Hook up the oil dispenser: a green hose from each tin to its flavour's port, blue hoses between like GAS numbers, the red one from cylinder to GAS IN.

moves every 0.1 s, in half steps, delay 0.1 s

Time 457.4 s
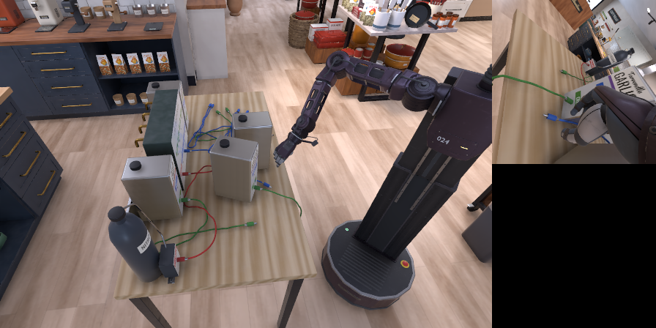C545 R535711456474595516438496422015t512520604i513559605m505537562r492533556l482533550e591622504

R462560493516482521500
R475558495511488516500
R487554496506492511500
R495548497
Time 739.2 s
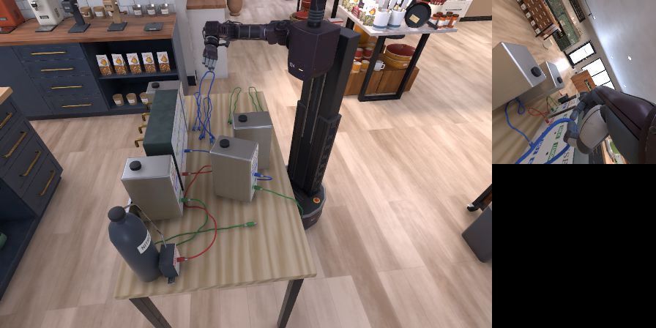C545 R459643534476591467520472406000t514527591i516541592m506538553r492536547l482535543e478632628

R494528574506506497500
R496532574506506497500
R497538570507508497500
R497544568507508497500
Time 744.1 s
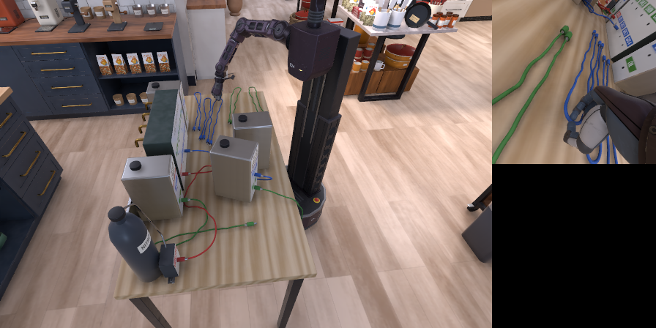C545 R456737630497597523470521407000t514527591i517541592m506538553r492536547l482535543e498635653

Rt499477507i496534507m500499509r500498507l500498504
Rt499481504m500498507r500499506l500499503
Rt499490501m500499504
R502492498r500500502l500500501
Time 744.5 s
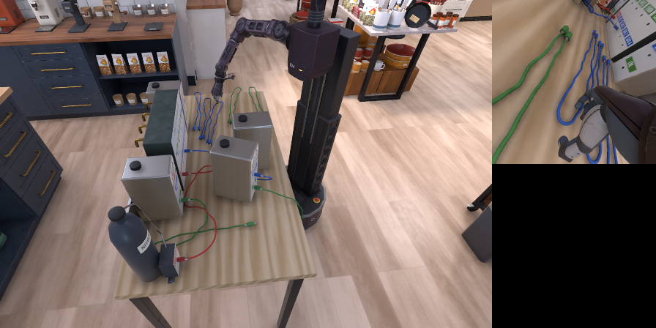C545 R456737630497597523470521407038t513505599i513575600m506536562r492534554l482533547e498635653

R504480497l500500501
R504462497l500500501
R505448495l501500501
R504440487500500498500l501500501
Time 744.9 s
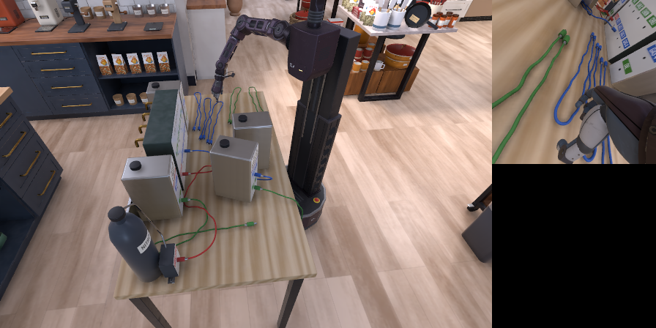C545 R456732630496597523470521407041t513502599i513576599m506536562r492534555l482533548e499632655

R502438479l500500501
R502444469500498498500l500500501
R501448461l500500501
R500450455498496500500
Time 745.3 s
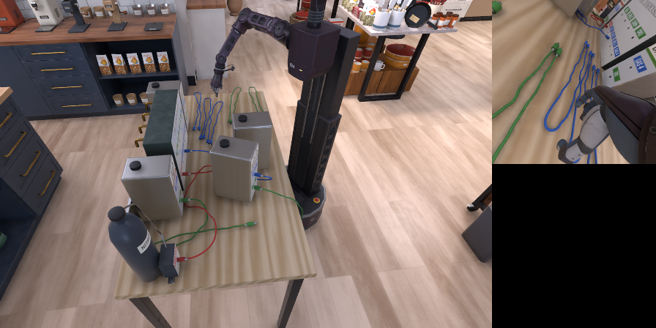C545 R457721626497597523471521407041t513502599i513576599m506536562r492534556l482533549e502625658

R499452453
R500458457
R501468465500498498500
R502480477
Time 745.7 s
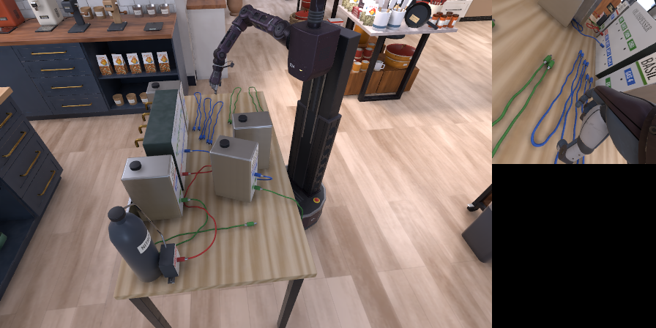C545 R456712617497598522472520406041t513502599i513576599m506536562r492534556l482533550e503621659

R502490487
hold
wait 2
R502496498
R502484498e500488502
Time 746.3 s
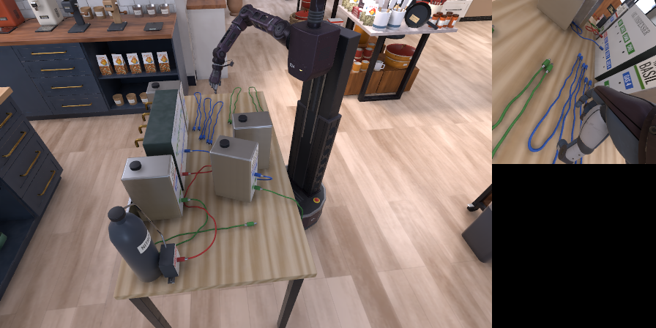C545 R456710615497598522473520406041t513502599i513576599m506536562r492534556l482533550e503621659

R500466498e502472502
R502450498e505460503
R501456496e502462502
R501462496e500466500
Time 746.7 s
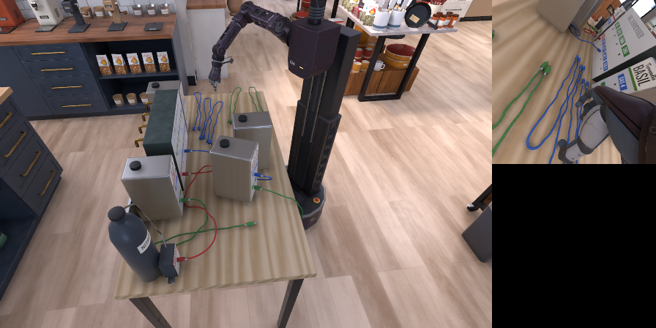C545 R456704615497598522473520406041t513502599i513576599m506536562r492534556l482533550e504616659

R502468498e498468500
R502464498e500464500
R502460498e500462500
R502460498e500462500
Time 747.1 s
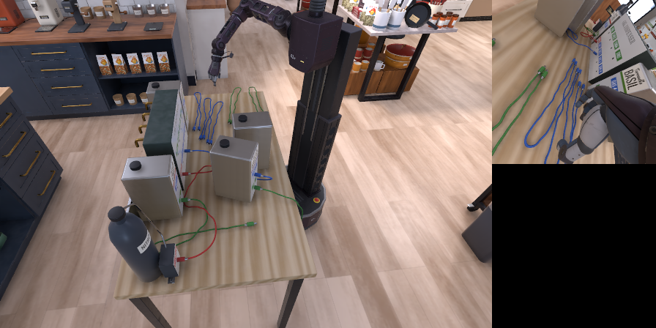C545 R456696615497598522473520406041t513502599i513576599m506536562r492534556l482533550e504608659

R502468498e498466498
R502482498e495474497
R502494498
hold
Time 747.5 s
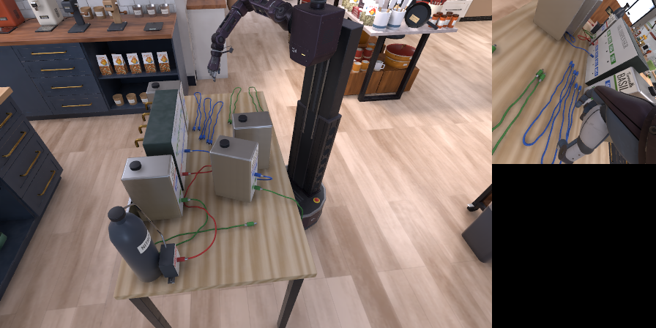C545 R456690615497598522473520406041t513502599i513576599m506536562r492534556l482533550e504601659

hold
hold
hold
hold
R500502500502496502500
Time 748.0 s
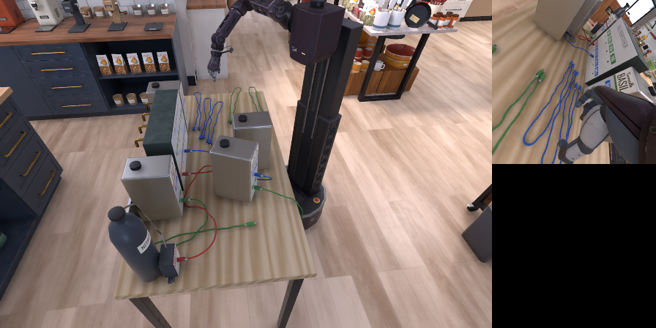C545 R456690615497598522473520406041t513502599i513576599m506536562r492534556l482533550e504601659

R500506502505488505500
R499514506510480508500
R498520513517472513500
R497526517523462516500
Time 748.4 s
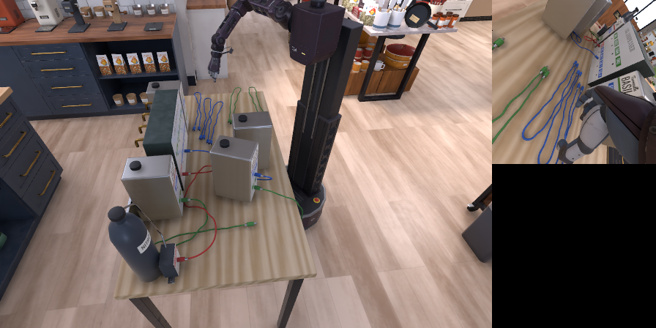C545 R456692617491596526482524405041t513502599i513576599m506536562r492534556l482533550e503602659

R496528519526452519500
R492530520531444523500
R488532521535436524500
R483534519540428527500
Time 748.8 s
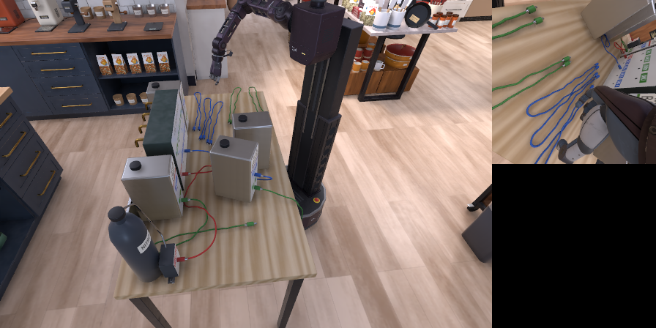C545 R453698622466587536510541410041t512502599i513576599m506536562r492534556l482533550e502604657

R479532516542420529500
R476530511544412530500
R472528501546404530500
R470524492549400531500
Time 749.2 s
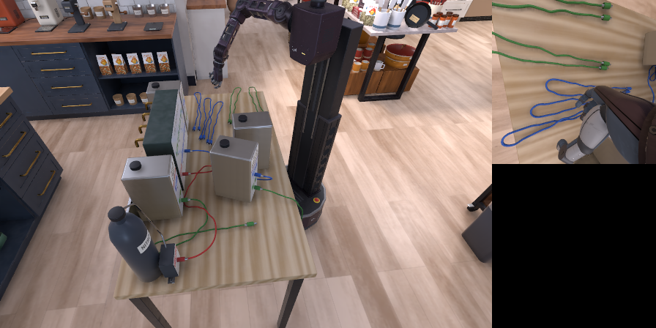C545 R447704625431566528544570443041t512502599i513576599m506536562r492534556l482533550e499609655

R472520479551396533500e484526483
R473518466553392535500
R478512457553392535500
R487510454556390536500
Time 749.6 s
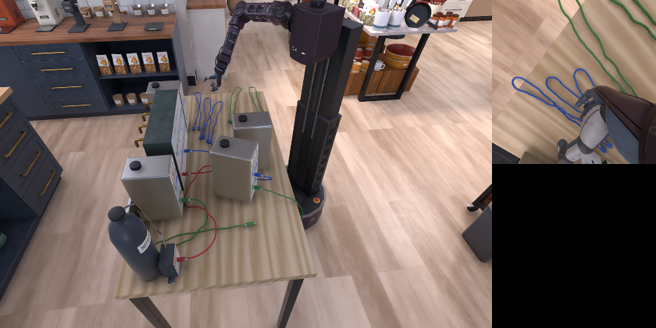C545 R440708619411544487544590508041t512502599i513576599m506536562r492534556l482533550e496615652

R496504456558390538500
R505498462560392539500
R514494469560398539500
R521494474560400539500
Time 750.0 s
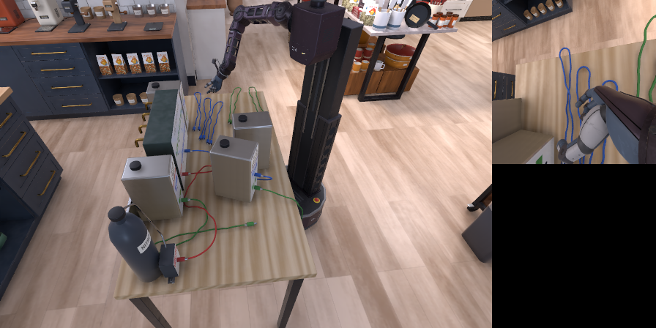C545 R440708609430539440492579561041t512502599i513576599m506536562r492534556l482533550e496619650

R528494474559404540500e500496502
R536498475554408538500e500494502
R539498472550414537500e500496502
R542500476546422536500
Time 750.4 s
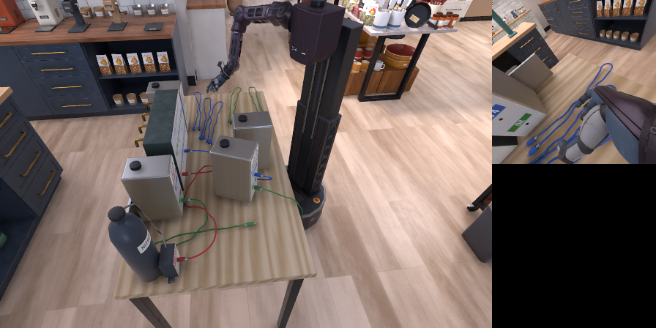C545 R447708604465553423433543560041t512502599i513576599m506536562r492534556l482533550e496619650

R543500478539428533500
R541502482532438529500
R540504484527446525500
R534504487521454523500
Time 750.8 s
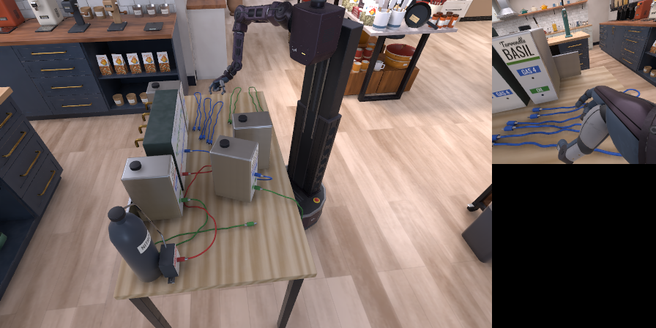C545 R456709600488568428404512527041t512502599i513576599m506536562r492534556l482533550e497618651

R529502490516464517500
R521500494512474512500
R513500495508484509500
R507500497
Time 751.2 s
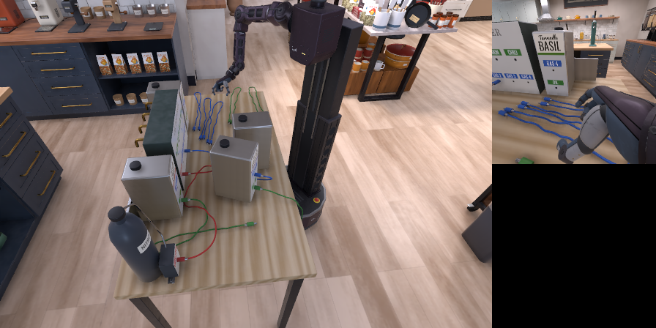C545 R462710599496575434400499504041t512502599i513576599m506536562r492534556l482533550e497618652

hold
hold
hold
B504503500
B512510501
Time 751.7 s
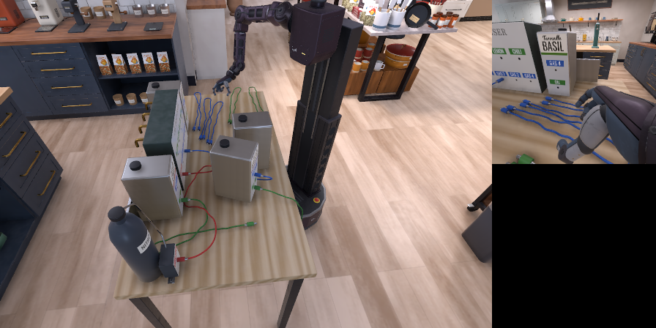C545 R462710599496575434400497503041t512502599i513576599m506536562r492534556l482533550e497618652

B522519502
B532527503
B540533504
B546538505
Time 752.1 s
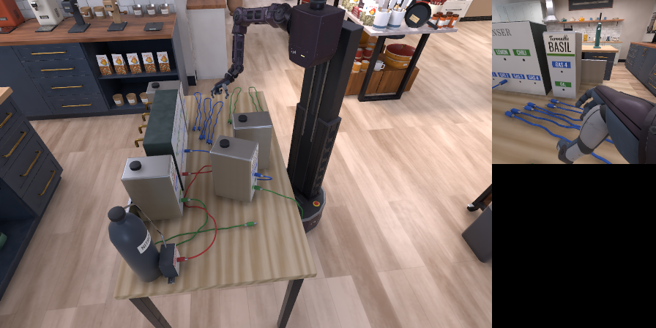C545 R460710588496575434400497502041t512502599i513576599m506536562r492534556l482533550e494619641

B548540505
B548539505
B546537504
B541534504
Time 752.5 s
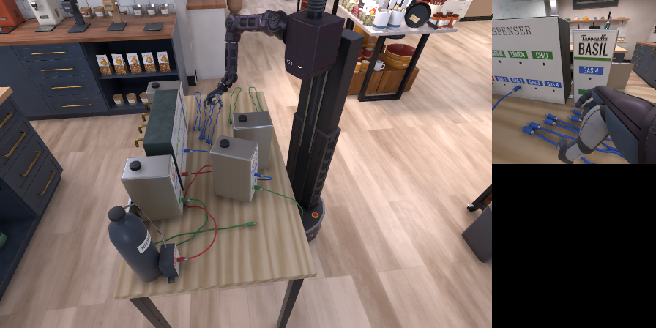C545 R452710560497575434400497501041t512502599i513576599m506536562r492534556l482533550e486618615

B532527503
B523519502
B512510501
hold
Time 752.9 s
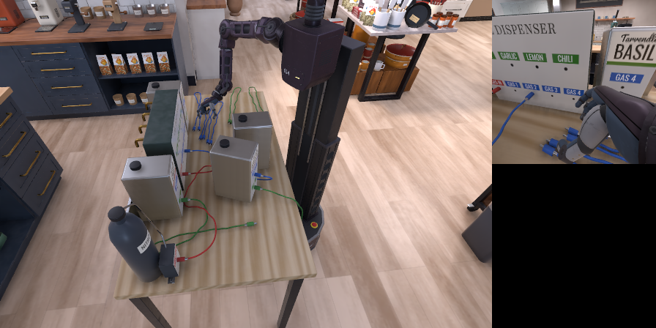C545 R447710540498576435400498500041t512502599i513576599m506536562r492534556l482533550e480618595

hold
hold
hold
hold
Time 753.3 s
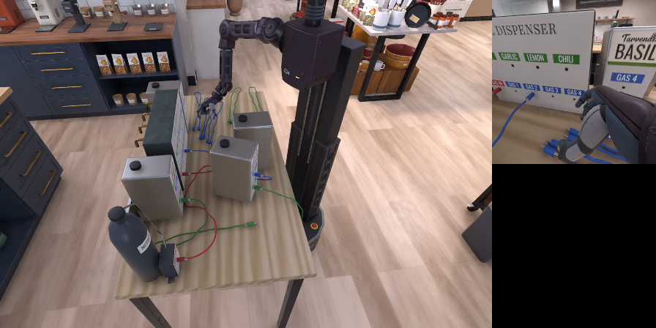C545 R447710541498575434400497500041t512502599i513576599m506536562r492534556l482533550e480618594

hold
hold
hold
R502506500t500502497i500496495
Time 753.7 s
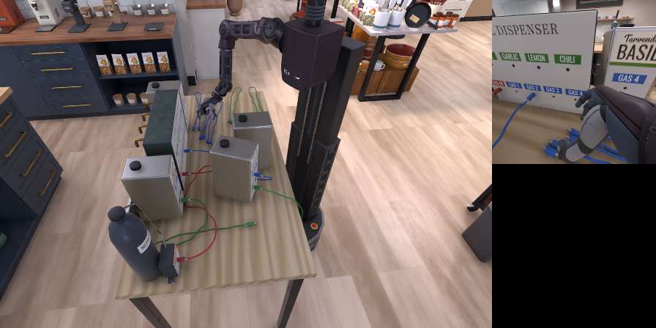C545 R447710540498575434400497500041t512502599i513576599m506536562r492534556l482533550e480618594

R502516498t501511491i501488492
R504528497t501511492
R504536497t501510494i501490496
R504546497t500506498i500494499
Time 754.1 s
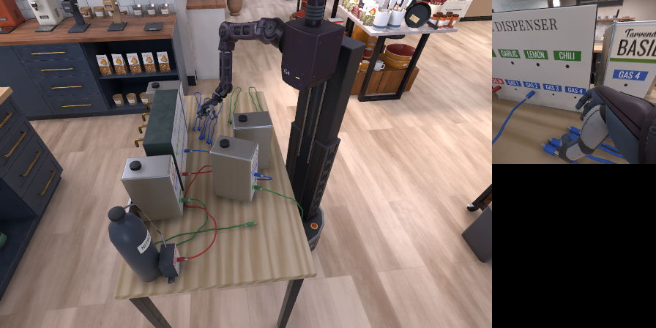C545 R447713540498575434400498500028t513511593i513566592m506536562r492534556l482533550e479621593

R502552498i500495500
R502554500t500503500
R504552499i500498500
R504546497t500502500
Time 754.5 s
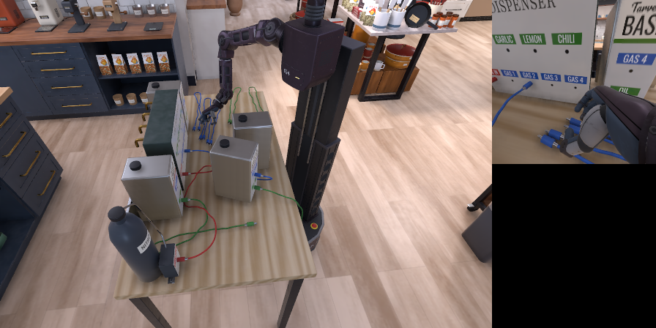C545 R447723540498575434400498500019t513517591i514560592m506536562r492534556l482533550e478629588

R502538498502498500500
R500526500t500502499i500497499r500500499
R502518500t501501500i500499500r500501500
Rt500502499i500498499r500500499
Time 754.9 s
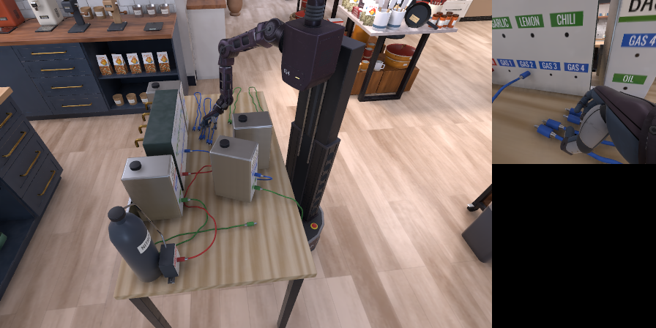C545 R447731540499575434400498499016t513519590i514559591m506536562r492534556l482533550e478636584

Rt501500500i500501500r500500501
hold
hold
R495504487t500501500i500499500r500500499
R491508475500500502500t500504499i501496499m500500498r500500498l500500499
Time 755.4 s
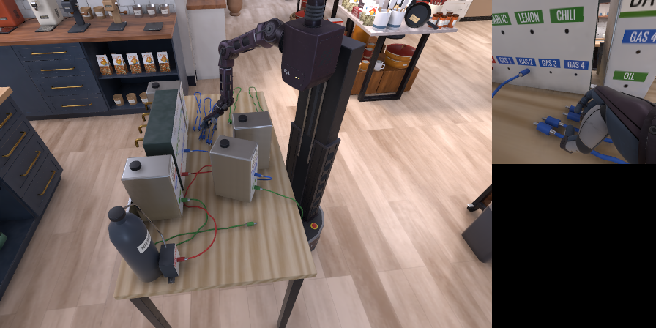C545 R448732540499575434400498499015t514520590i514558591m506536562r492534556l482533550e479637583

R487514462t500501500i500499500m499500500r500500499l501500500
R484520458t500503500i500497500m500500499r500500499l500500499
R487522466t500500501i500501501m500500501r500500501l500500501
R492520481i500501501m500500501
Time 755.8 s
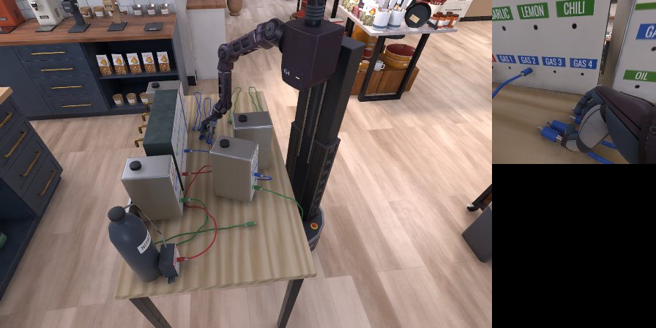C545 R445735534499575434400497499012t514522590i515556591m505536561r492534555l482533549e478641579

R499518494
R502518498
R502514500
R504514499
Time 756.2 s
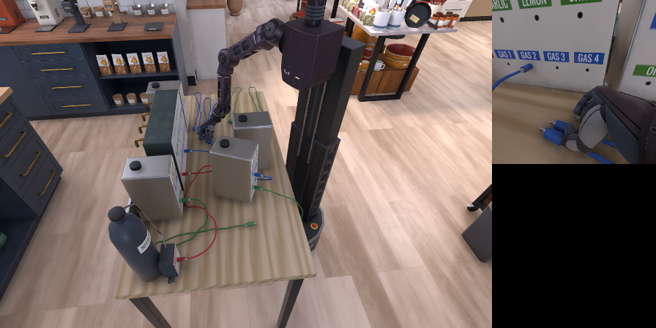C545 R443739532498575434400496499012t514522590i515557592m505536562r492534555l482533550e478645576

hold
hold
hold
hold
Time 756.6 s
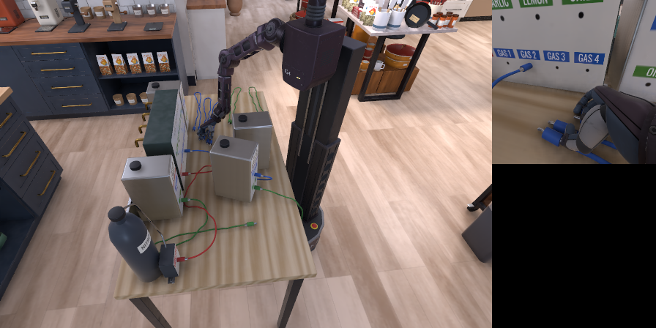C545 R443739532497576435400495499012t515522590i515557592m505536562r491534555l482533550e478645575

R504512499
Rr501500502
R508512498t499499500
R514512499r501501502
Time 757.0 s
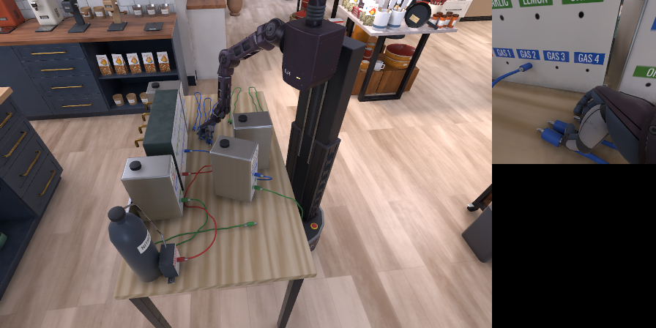C545 R443739532497576436400495499012t515523590i515557592m505536562r491533554l482533550e478645575

R512512500
R506514499
hold
hold
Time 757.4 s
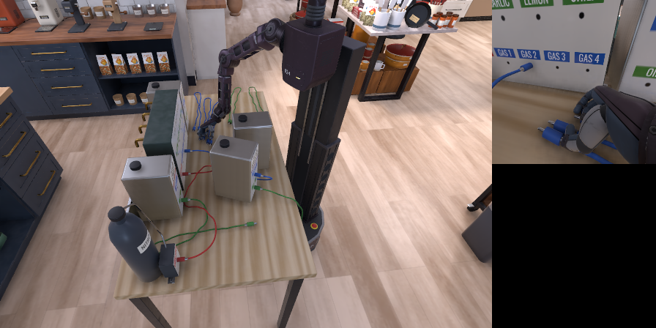C545 R443739532497576436400495499012t514522590i515557592m505536562r492534555l482533550e478645575

hold
R502496498t500500501
R498480500r500500502
R499468504
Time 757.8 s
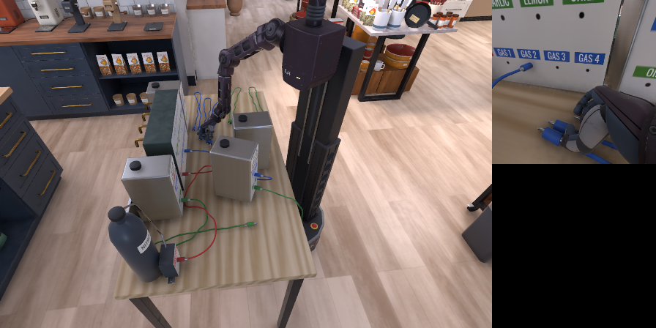C545 R443739532498577436400496499012t514522590i515557592m505536562r492534556l482533550e478645576

R508464509r499500500
R509474506r500500499
hold
R502496498
